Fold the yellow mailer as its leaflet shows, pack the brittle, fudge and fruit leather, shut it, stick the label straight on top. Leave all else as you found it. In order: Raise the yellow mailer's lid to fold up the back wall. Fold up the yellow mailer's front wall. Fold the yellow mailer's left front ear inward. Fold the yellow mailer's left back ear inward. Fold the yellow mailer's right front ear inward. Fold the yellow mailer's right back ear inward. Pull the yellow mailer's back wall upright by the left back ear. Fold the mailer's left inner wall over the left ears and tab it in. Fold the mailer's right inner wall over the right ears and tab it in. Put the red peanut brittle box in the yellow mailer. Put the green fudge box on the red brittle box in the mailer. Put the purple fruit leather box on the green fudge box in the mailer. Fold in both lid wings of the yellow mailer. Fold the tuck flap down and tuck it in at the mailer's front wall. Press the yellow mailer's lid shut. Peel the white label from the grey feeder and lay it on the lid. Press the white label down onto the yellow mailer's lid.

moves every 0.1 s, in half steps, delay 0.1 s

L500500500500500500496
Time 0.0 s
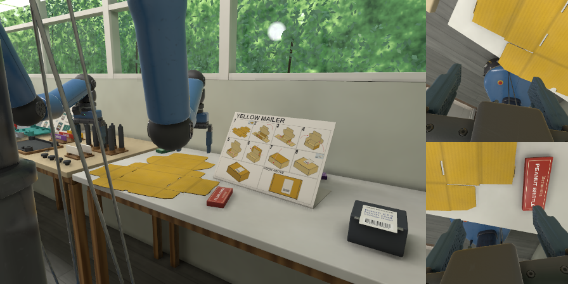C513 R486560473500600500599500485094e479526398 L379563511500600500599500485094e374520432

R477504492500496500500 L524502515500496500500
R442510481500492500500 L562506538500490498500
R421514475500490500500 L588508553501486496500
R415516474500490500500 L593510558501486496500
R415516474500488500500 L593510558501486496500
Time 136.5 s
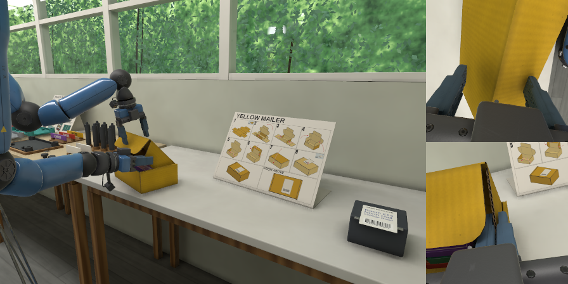C513 R446571484571514569570498429006e397540367 L427558506515598514429521433080e352530465

L489486494505498495500
R498500500500500500516 L484472489507498493500
L484464489508500491500
L487464492508500489500
R500500500 L493480495
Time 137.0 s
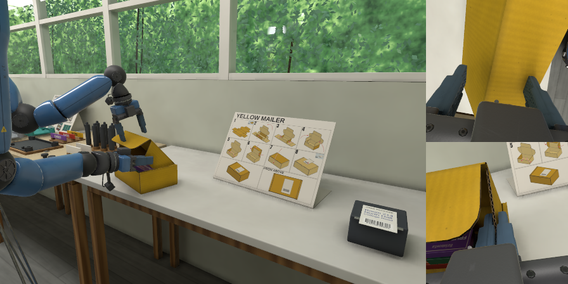C513 R446571484571514569570499428006e397540367 L425553504519596518430526434080e349532463

R494498491496500501506
R474490463485500505500
R464482440473498511500
R483482448465496516500 L498498500
R505482462456494516500
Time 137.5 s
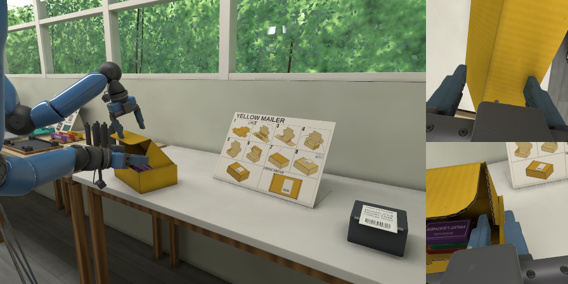C513 R441569477570525567570494429017e398539359 L424550504521596520431529434080e348532462

R513486472454486516500
R518490479457478512500
R522490482458474508500
R523490484460468507500
R527492485462462505500
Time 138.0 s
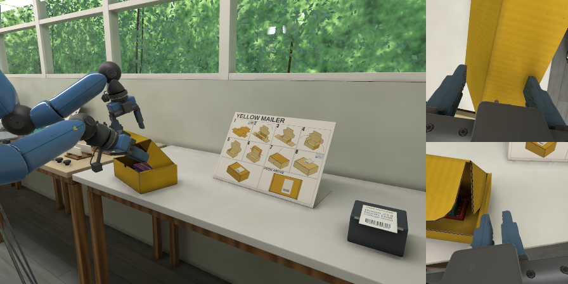C513 R445565469555559559582477447016e392538357 L424550503522596520431529434080e348532462

R530492491462456505500
R535494507460450507500
R542498524460446507500
R547504541462444509500
R549506554463442512500
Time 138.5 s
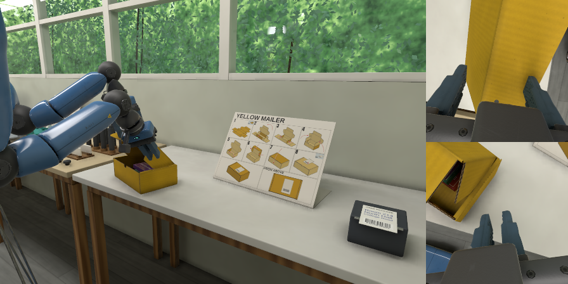C513 R454563469526582551596471497016e396541378 L424550503522595520431530434080e347532462

R550504558467442514500
R547508564476444518500
R539516574490450523500
R527520582501460527500
R515526582511472528500
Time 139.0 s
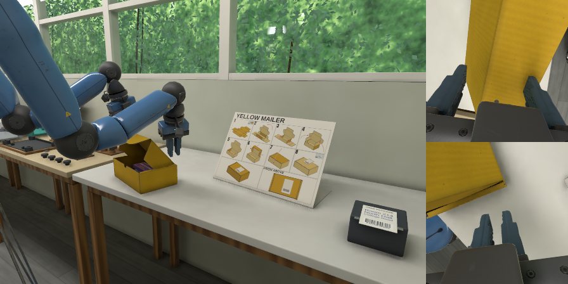C513 R467566487489594533584491553016e423533410 L424550503521596520431529434080e348532462

R507532583517480530500
R489540583516486523500
R468546584513492517500
R447552578508496510500
R439550564
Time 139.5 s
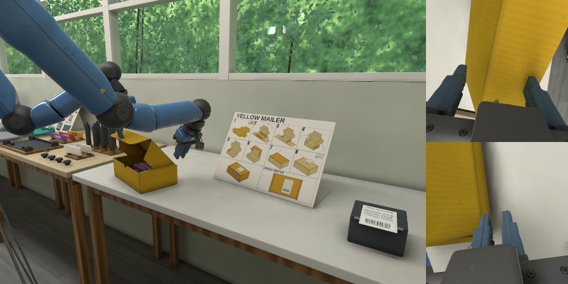C513 R465577512458582539572504569016e438516430 L424550504521596520431529434080e348532462

R456534539
R483514513
hold
hold
hold
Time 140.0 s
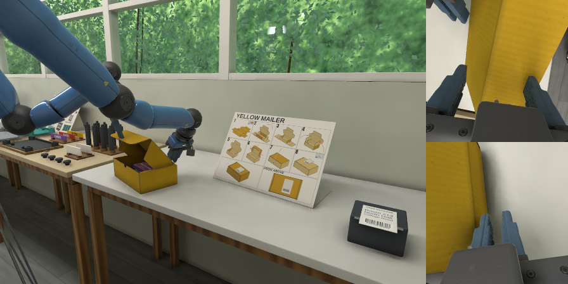C513 R457583519458582539572504569016e436515433 L424550504522596520431530434080e348532462

hold
hold
R500500502
hold
R500500500
hold
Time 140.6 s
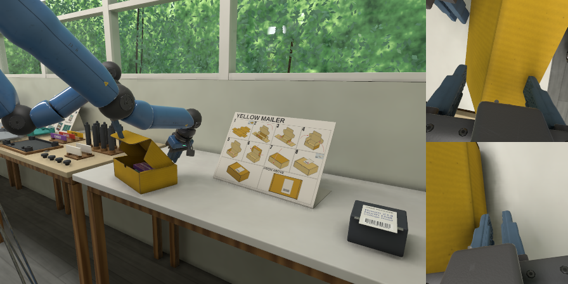C513 R457583519458582539572504569016e436514434 L424550504522596520431529434080e348532462

hold
R499500492500504500500 L506516501505504495500
R499500484500508500500 L510534502510508488496
R498498487 L508538501512506488500
L508538503510502490490
L509540508508500489500
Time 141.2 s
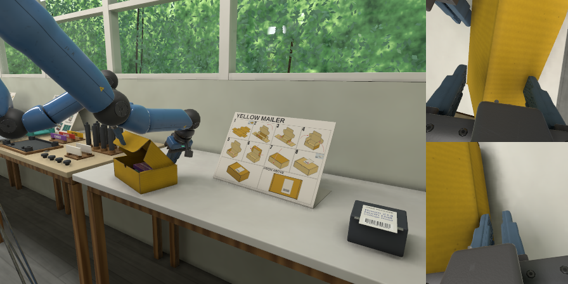C513 R457583517460582541575503566016e434518430 L425558504530592526431540439078e341535459

L510542510508500491488
L507542507
L502542502500500498496
L496542497500500500500
L491542494497500504496
